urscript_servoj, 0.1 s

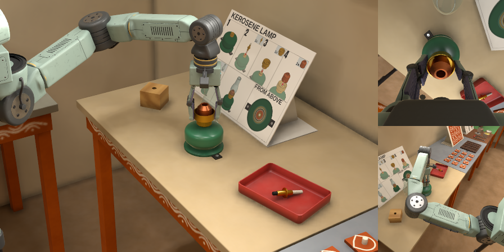R joints -27 102 79 91 77 100 59, 724 -185 114, 0 0 -100, 81 -59 0, 58. Torso joints 564. Camera -151 -1477 959, 47 73 -50, 85 -53 1
servoj([-0.4661, 1.7849, 1.3763, 1.5952, 1.3489, 1.7523, 1.0312])
rq_move(132)
set_torso([0.564])

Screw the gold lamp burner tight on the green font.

servoj([-0.4673, 1.7969, 1.3847, 1.5908, 1.3358, 1.7446, 1.5421])
rq_move(148)
